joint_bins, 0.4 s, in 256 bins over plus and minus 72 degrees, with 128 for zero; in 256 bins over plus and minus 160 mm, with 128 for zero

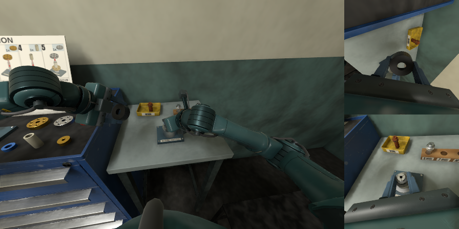R joints 55 32 -57 127 -151 85 51, 486 -50 83, 73 31 -61, 38 -92 -1, 28. L joints 92 57 -75 127 -107 68 139, 468 128 159, 59 -39 -71, 67 -26 70, 56. Torso joints 302. Base. Head -7 37. Camera 116 -11 395, 80 -10 -60, -13 -99 0

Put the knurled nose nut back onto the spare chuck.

128 128 128 128 128 129 128 107 128 128 128 128 128 128 128 108 128 128 128 128 128 128
